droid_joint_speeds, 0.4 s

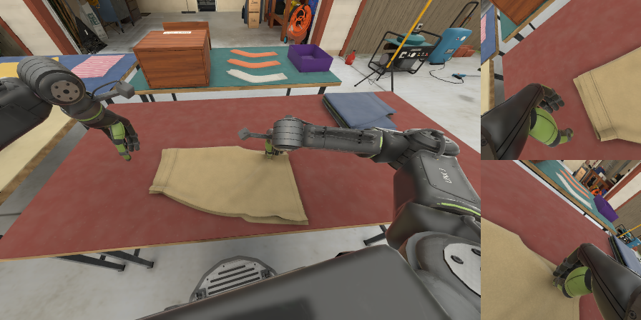R joints 72 54 -78 128 40 -96 90, 456 -217 810, 5 -2 -100, 93 -35 6, 0, tips 15 37 124, 21 51 126, 3 50 126, -13 47 122, -28 49 109. L joints 91 48 -76 100 79 -93 50, 491 218 895, -34 -1 -94, -94 -1 34, 46, tips 15 -16 125, 21 -77 125, 4 -77 125, -12 -77 122, -28 -79 109. Torso joints 279. Base. Head -14 50. Camera 97 -18 1244, 62 -16 -77, -24 -97 0

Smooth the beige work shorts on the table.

[0.00, 0.00, 0.00, -0.04, 0.00, 0.03, -0.02, 0.65, -0.016, -0.151, 0.064, 0.009, 0.132, 0.040, -0.007, 0.100, 0.021, -0.003, 0.081, 0.002, -0.002, 0.072, 0.002, 0.00, 0.00, 0.00, 0.00, 0.00, 0.00, 0.00, 0.53, 0.000, 0.000, 0.000, 0.000, 0.000, 0.000, 0.000, 0.000, 0.000, 0.000, 0.000, 0.000, 0.000, 0.000, 0.000, 0.000, 0.000, 0.000, 0.000, 0.00, 0.00]
